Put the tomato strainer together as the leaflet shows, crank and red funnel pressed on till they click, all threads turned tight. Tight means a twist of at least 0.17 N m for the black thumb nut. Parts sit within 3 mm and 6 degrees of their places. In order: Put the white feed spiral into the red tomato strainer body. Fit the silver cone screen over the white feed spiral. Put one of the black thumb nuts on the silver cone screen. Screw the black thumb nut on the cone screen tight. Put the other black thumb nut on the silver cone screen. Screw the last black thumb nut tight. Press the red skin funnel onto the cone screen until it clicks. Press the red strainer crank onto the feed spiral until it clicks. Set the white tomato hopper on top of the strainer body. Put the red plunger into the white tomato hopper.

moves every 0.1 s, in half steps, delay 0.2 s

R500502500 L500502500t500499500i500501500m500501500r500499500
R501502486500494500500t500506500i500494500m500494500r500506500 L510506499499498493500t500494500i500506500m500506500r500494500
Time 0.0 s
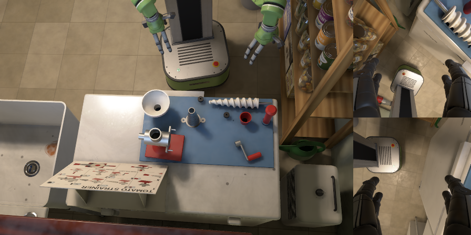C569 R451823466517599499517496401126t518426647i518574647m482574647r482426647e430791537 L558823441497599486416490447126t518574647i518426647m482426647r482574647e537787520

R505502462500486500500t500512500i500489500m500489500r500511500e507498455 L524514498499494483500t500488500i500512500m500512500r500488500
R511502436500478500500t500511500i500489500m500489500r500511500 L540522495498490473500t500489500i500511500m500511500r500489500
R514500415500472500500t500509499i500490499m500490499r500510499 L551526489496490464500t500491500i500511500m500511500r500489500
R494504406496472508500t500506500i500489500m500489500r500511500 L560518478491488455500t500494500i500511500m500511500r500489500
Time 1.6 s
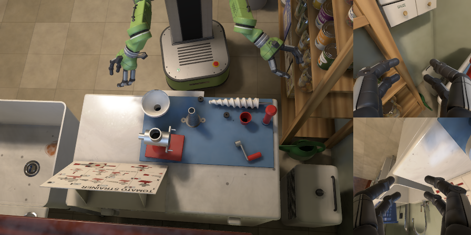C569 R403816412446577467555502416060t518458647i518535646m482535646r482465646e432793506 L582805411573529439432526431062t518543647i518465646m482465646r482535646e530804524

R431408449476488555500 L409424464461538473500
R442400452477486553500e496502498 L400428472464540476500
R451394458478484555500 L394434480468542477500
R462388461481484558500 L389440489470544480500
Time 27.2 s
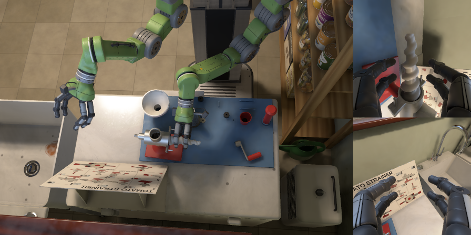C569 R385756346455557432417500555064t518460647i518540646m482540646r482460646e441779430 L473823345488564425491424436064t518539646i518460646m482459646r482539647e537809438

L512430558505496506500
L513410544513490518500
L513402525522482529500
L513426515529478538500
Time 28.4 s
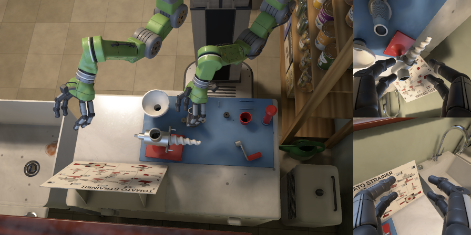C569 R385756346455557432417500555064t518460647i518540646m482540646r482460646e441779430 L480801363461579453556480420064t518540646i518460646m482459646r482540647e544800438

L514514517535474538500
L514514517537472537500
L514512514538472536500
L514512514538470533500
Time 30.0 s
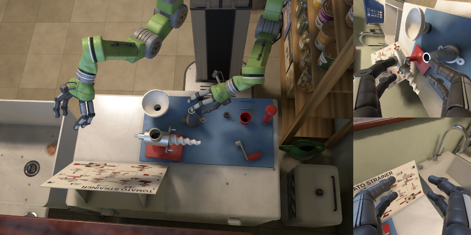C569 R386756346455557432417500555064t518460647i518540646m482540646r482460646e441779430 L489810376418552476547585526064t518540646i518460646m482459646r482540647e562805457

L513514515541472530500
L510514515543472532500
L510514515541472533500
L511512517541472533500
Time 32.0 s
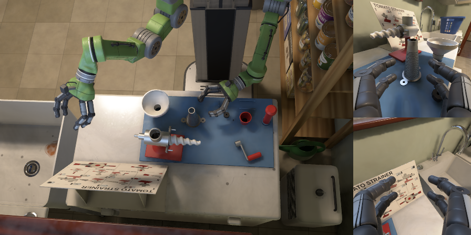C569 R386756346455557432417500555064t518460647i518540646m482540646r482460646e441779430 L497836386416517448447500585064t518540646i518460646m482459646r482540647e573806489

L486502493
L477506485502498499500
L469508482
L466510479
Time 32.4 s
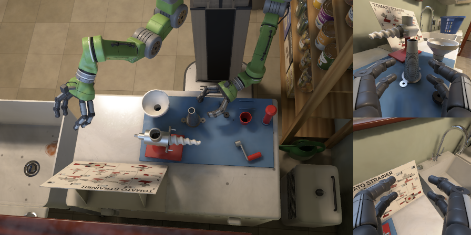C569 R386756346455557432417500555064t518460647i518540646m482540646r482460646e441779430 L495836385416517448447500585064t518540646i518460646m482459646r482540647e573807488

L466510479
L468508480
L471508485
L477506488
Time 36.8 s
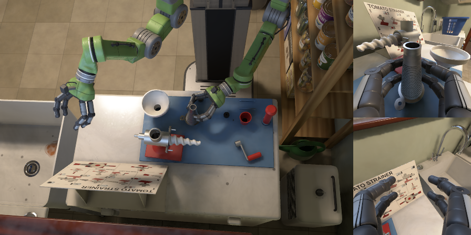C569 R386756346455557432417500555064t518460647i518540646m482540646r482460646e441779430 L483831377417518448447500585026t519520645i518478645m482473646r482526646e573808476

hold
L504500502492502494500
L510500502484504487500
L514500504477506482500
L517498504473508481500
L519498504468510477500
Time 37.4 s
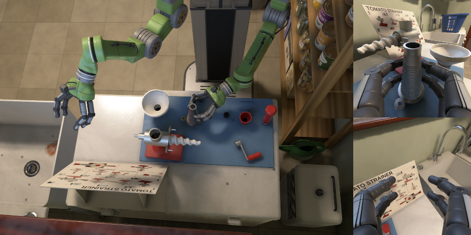C569 R385756346455557432417500555064t518460647i518540646m482540646r482460646e441779430 L484831378417519448448507585026t518520645i518478645m482473646r482526646e573808477

L524498503464510473500
L524498503461510470500
L524498503460512471500
L522498505461512473500
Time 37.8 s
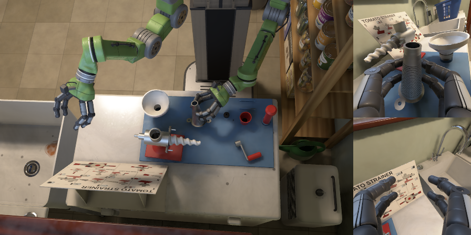C569 R386756346455557432417500555064t518460647i518540646m482540646r482460646e441779430 L488831378417521449457534584026t518520645i518478645m482473646r482526646e573808479

L524496503463510471500
L523498502463510471500
L520498499463512471500
L519498497463512471500
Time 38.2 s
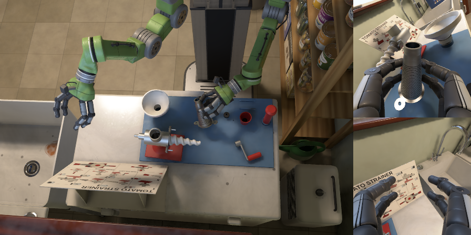C569 R386756346455557432417500555064t518460647i518540646m482540646r482460646e441779430 L493830379418524449474564572026t518520645i518478645m482473646r482526646e572809483

L517498496463512468500
L515498493463512468500
L514496491463512468500
L515498493464514470500
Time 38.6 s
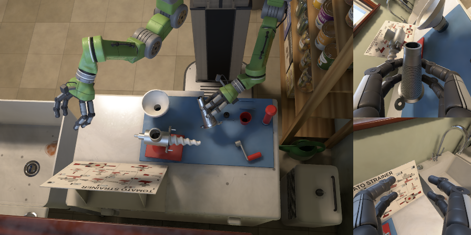C569 R386756346455557432417500555064t518460647i518540646m482540646r482460646e441779430 L497830378419528449496585553026t518520645i518479645m482473646r482526646e571809484

L516498491464512470500
L516498491464512470500
L514496491464512470500
L512496490464514470500
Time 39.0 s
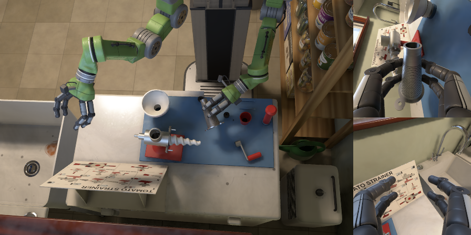C569 R386756346455557432417500555064t518460647i518540646m482540646r482460646e441779430 L500829376421533448520594528026t518520645i518479645m482473646r482526646e570810483

L512498490464514467500
L514498488464514467500
L514498488466514469500
L512498487467514467500
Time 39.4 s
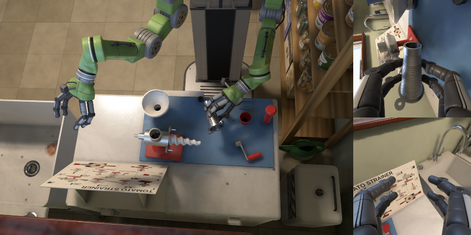C569 R386756346455557432417500555064t518460647i518540646m482540646r482460646e441779430 L502828374424537447543590500026t518520645i518479645m482473646r482526646e569811482

L512496487466514466500
L511496485467514467500
L512498487467514467500
L512498487467514467500
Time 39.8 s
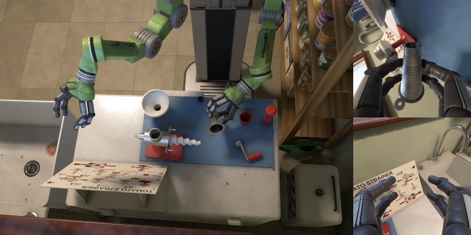C569 R386756346455557432417500555064t518460647i518540646m482540646r482460646e441779430 L505827371427541445562574474026t518520645i518479645m482473646r482526646e568812480

L510496487466514466500
L508498485468514465500
L510498484469514466500
L511496483470516465500
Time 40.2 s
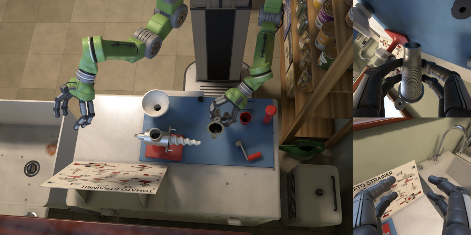C569 R386756346455557432417500555064t518460647i518540646m482540646r482460646e441779430 L508827368432545442573549451026t518520645i518479645m482473646r482526646e567813478

L509496482470516465500
L509496482472516464500
L509498482471514462500
L509498482471514462500
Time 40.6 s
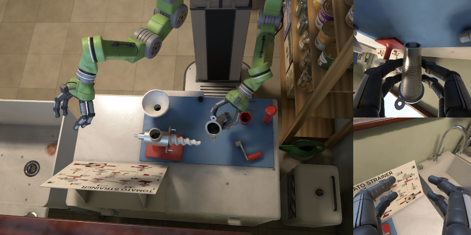C569 R386756346455557432417500555064t518460647i518540646m482540646r482460646e441779430 L510826364437548439575517435026t518520645i518478645m482473646r482526646e567814475

L507498481472516464500
L506496479472516464500i500540477m500545476r500457479
L505498478473516462500
L503496476473516462500
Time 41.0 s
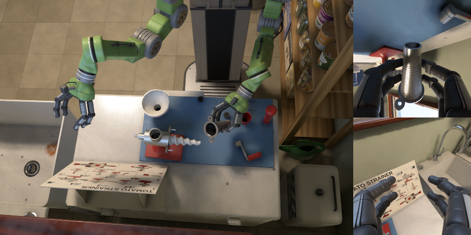C569 R386756346455557432417500555064t518460647i518540646m482540646r482460646e441779430 L511825360443552436566482427026t518520645i518478645m482473646r482526646e566815471

L504496473475516461500
L502498472476516460500
L500498469476516460500
L499496467478516461500
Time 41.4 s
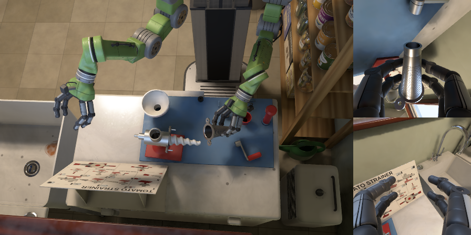C569 R386756346455557432417500555064t518460647i518540646m482540646r482460646e441779430 L512825354450554432548452427026t518520645i518479645m482473646r482526646e565816466

L499496467479516460500
L499498467478516458500
L494496468476514460500
L474498475480514464500
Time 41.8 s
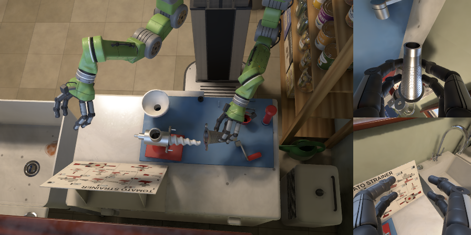C569 R386756346455557432417500555064t518460647i518540646m482540646r482460646e441779430 L512824347458556429522430432026t518520645i518479645m482473646r482526646e563817459

L449498486484512472500
L422500501490506482500
L405500512
L411500515
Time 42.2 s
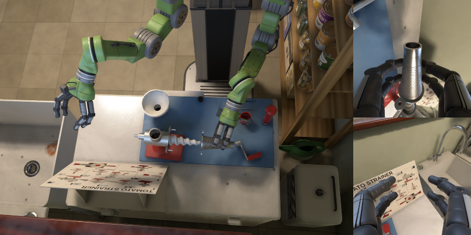C569 R386756346455557432417500555064t518460647i518540646m482540646r482460646e441779430 L507824341465556425495419442026t518520645i518479645m482473646r482526646e560817453

L425500514
L445500510
L464500507
L483500504
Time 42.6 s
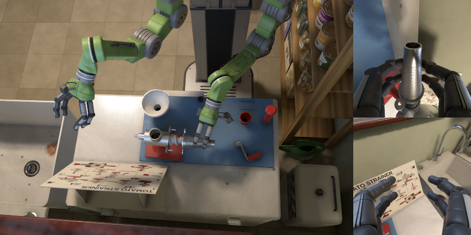C569 R385756346455557432417500555064t518460647i518540646m482540646r482460646e441779430 L489823343467556424492418444026t518520645i518479645m482473646r482526646e554816447

L495500504
hold
hold
hold
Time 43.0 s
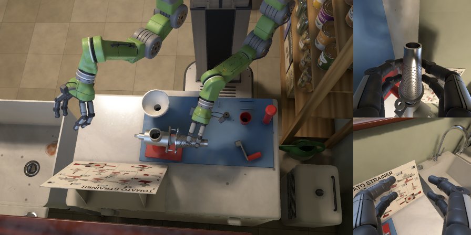C569 R385756346455557432417500555064t518460647i518540646m482540646r482460646e441779430 L484824343467556424492418443026t518520645i518479645m482473646r482526646e552815446

hold
L501498502
hold
L503498503
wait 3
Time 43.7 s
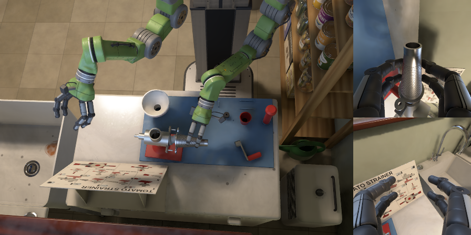C569 R385756346455557432417500555064t518460647i518540646m482540646r482460646e441779430 L484823344467556424492418443026t518520645i518479645m482473646r482526646e552815446

L501502502498502501500
L498502501497502503500
L497502503
L493500504
L488500505
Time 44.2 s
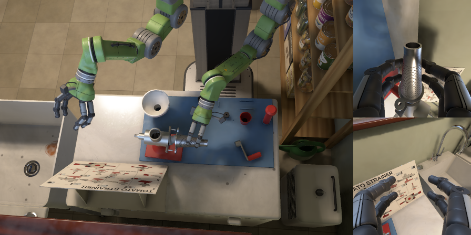C569 R385756346455557432417500555064t518460647i518540646m482540646r482460646e441779430 L483824344466555424492417444026t518520645i518479645m482473646r482526646e552816446

L488500505
L490500503
L490500503
hold
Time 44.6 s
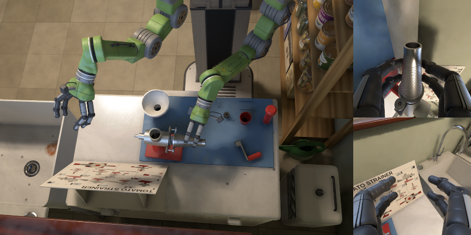C569 R385756346455557432417500555064t518460647i518540646m482540646r482460646e441779430 L481824344465554424492417444026t518520645i518479645m482473646r482526646e552816446

hold
Lt500474488
hold
L500500503
L495500504
L488500505
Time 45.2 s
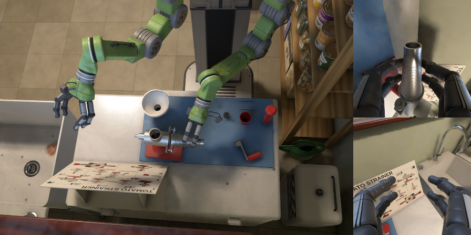C569 R385756346455557432417500555064t518460647i518540646m482540646r482460646e441779430 L480824344465554424492417444026t518520645i518479645m482473646r482526646e551815446

L485498504
L485498504
hold
hold
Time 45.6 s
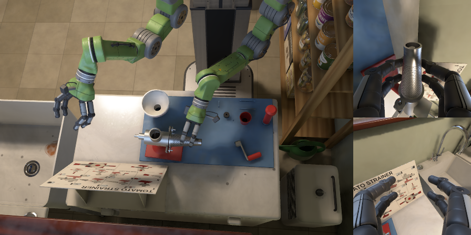C569 R385756346455557432417500555064t518460647i518540646m482540646r482460646e441779430 L477823344465554424492417444026t518520645i518479645m482473646r482526646e550815445

L500500503
hold
Lt500480492i500532485m500536484r500466487
Lt500493498i500512497m500513497r500488498
Lt500501500i500500501m500500501r500500501
Li500499500m500499500r500501500
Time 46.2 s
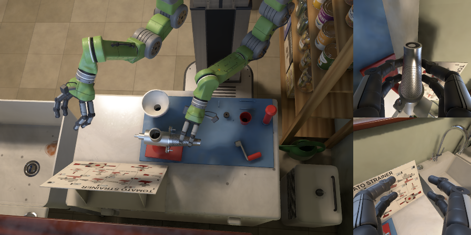C569 R386756346455557432417500555064t518460647i518540646m482540646r482460646e441779430 L477823345465554424492417444026t519521645i518479645m482473646r482526646e549815445

Lt500501499i500499499m500499499r500501499
Lt500501499i500499499m500499499r500501499
Lt500507500i500495500m500496500r500505500
Lt500513501i500487500m500489500r500511500
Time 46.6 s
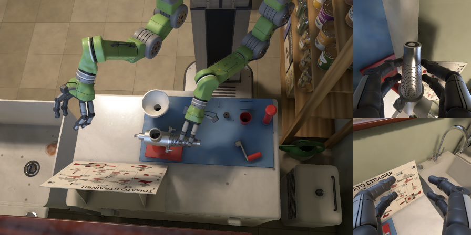C569 R385756346455557432417500555064t518460647i518540646m482540646r482460646e441779430 L476823345465554424492417444032t519523646i518475646m482470646r482528646e549815445

Lt500513501i500485500m500487500
Lm500492500r500506500
Li500496500m500499500
Lt500502500i500501500m500503500
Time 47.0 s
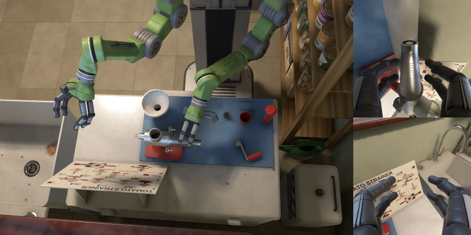C569 R385756346455557432417500555064t518460647i518540646m482540646r482460646e441779430 L476823345465554423492417445055t519535646i518464646m482461646r482537646e549815445

hold
L501502502
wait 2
L504498505
L510488521
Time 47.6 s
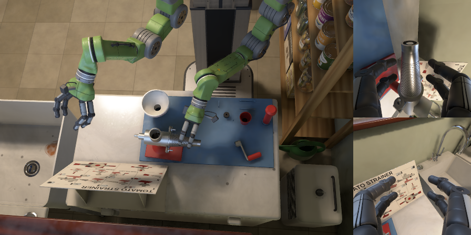C569 R385756346455557432417500555064t518460647i518540646m482540646r482460646e441779430 L476823345465554424492417444062t519539646i518461646m482461646r482539646e549815445

L519474539
L530460551502496506500
L540452550506488513500
L543458524512476524500
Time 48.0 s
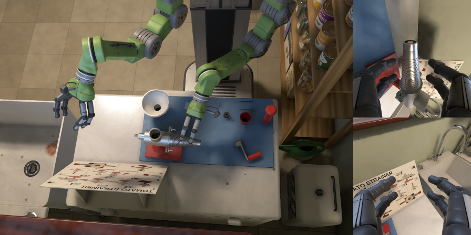C569 R385756346455558432417500555064t518460647i518540646m482540646r482460646e441779430 L479820350465554423493417444062t519539646i518461646m482461646r482539646e551815447

L546466495517466533500
L543472479519460539500
L543474477519458539500
L544472478519458539500
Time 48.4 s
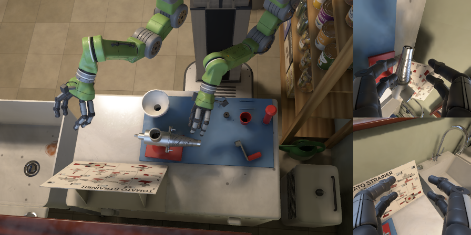C569 R386756346455557432417500555064t518460647i518540646m482540646r482460646e441779430 L488811353469555423519424438062t519539646i518461646m482461646r482539646e555814450

L546470480519460539500
L546472480519460539500
L546474480518460540500
L545474483517458538500
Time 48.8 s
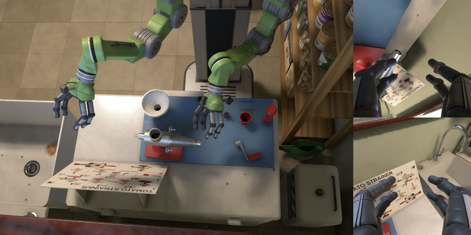C569 R385756346455557432417500555064t518460647i518540646m482540646r482460646e441779430 L497805348476559423557444440062t519539646i518461646m482461646r482539646e553812447

L545474485517458538500
L548476488515458540500
L549478493512458539500
L549480496511456538500
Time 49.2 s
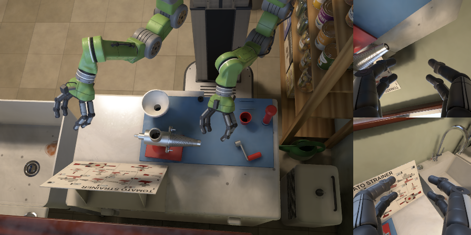C569 R385756346455557432417500555064t518460647i518540646m482540646r482460646e441779430 L507800344482562424585472456062t519539646i518461646m482461646r482539646e552809443

L549480496511456538500
L549480496512456539500
L549480496512456539500
L550482497511456538500
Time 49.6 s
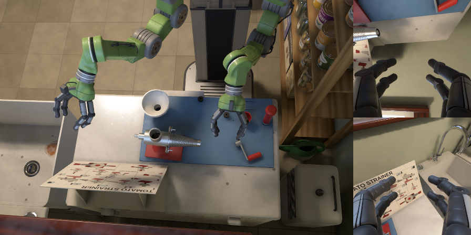C569 R385756346455557432417500555064t518460647i518540646m482540646r482460646e441779430 L517795343488564424599501485062t519539646i518461646m482461646r482539646e553806441

L548482498509456539500
L550482500508456538500
L550482500508456538500
L551484501507456539500
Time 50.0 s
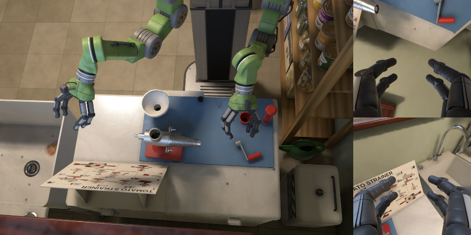C569 R385756346455557432417500555064t518460647i518540646m482540646r482460646e441779430 L528791342492567426594529517062t519539646i518461646m482461646r482539646e554803439

L551484501505454537500
L552484503504454536500
L551484504503454537500
L551484504503454537500e508488494
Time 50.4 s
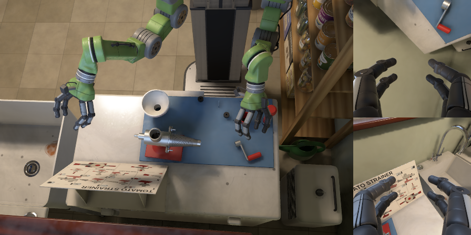C569 R386756346455557432417500555064t518460647i518540646m482540646r482460646e441779430 L538787342497569428572551547062t519539646i518461646m482461646r482539646e556800439

L551484504503454537500
L552484503503454537500
L552484506503452537500
L552486506503452537500
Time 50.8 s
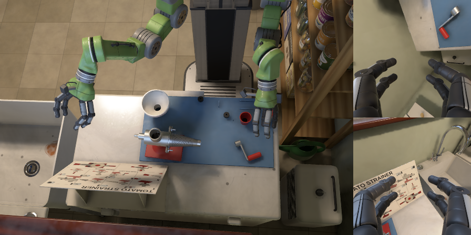C569 R386756346455557432417500555064t518460647i518540646m482540646r482460646e441779430 L549784343502571429536565566062t519539646i518461646m482461646r482539646e558797438

L553486507501452536500
L552486509498454535500
L553488510497452534500e512490498
L553488510497452534500e512494492
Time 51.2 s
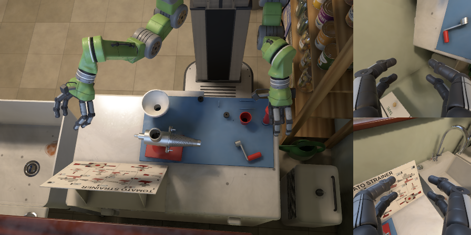C569 R386756346455557432417500555064t518460647i518540646m482540646r482460646e441779430 L560780344507573432493569573062t519539646i518461646m482461646r482539646e561792438

L553486510497452534500e511494488
L554486512497452534500e511494488
L553488513497450534500e512494487
L554490515494450534500e512492492
